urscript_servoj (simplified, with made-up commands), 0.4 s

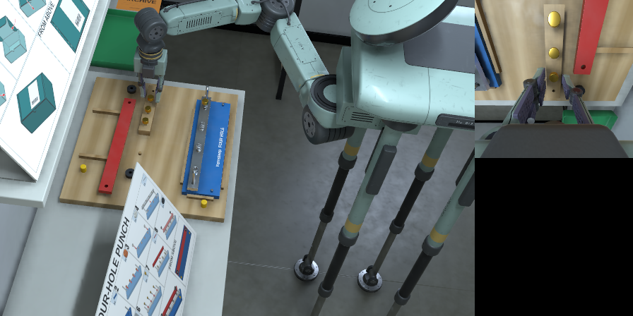R joints 66 105 -83 98 106 -94 -56, 717 -127 903, 0 0 -100, 100 1 0, 30. Torso joints 597. Base. Camera 483 1234 2311, -2 -64 -77, -99 -9 10
servoj([1.1442, 1.8277, -1.4511, 1.7179, 1.8434, -1.6476, -0.9837])
rq_move(190)
set_torso([0.597])
set_base([0.000, 0.000, 0.0000])

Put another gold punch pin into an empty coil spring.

servoj([1.1460, 1.8151, -1.4597, 1.7285, 1.8296, -1.6386, -0.9776])
set_base([0.000, 0.000, 0.0001])
